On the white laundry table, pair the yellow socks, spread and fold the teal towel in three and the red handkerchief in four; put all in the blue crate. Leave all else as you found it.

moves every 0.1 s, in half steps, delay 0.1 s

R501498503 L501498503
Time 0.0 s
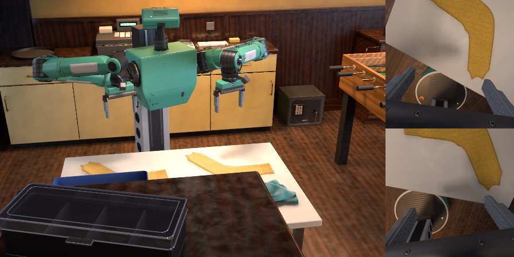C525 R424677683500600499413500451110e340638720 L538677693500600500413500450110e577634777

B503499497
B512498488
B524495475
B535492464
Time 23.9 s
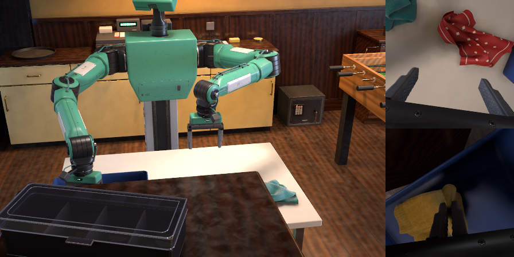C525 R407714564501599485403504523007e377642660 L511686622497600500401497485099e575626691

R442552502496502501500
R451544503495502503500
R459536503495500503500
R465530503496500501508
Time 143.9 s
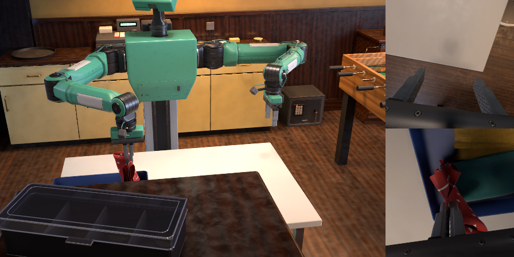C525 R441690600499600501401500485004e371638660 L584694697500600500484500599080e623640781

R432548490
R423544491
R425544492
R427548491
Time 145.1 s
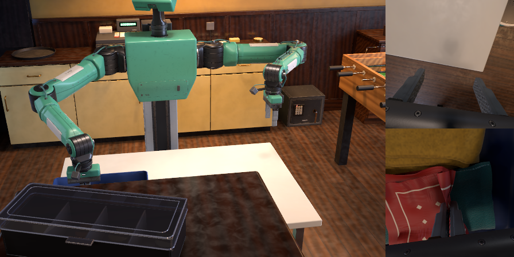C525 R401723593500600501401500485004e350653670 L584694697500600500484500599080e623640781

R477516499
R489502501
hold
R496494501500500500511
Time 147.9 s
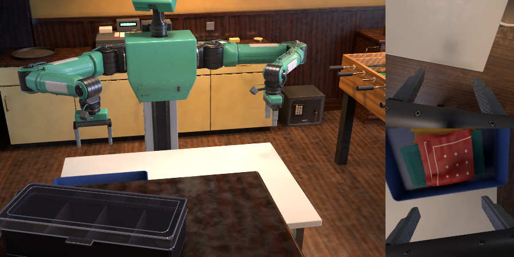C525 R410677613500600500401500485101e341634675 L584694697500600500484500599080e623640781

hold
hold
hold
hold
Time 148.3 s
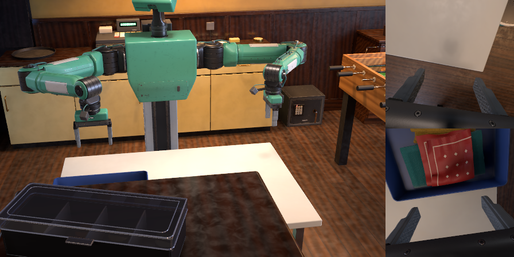C525 R410677613500600500401500485101e341634675 L584694697500600500484500599080e623640781

done
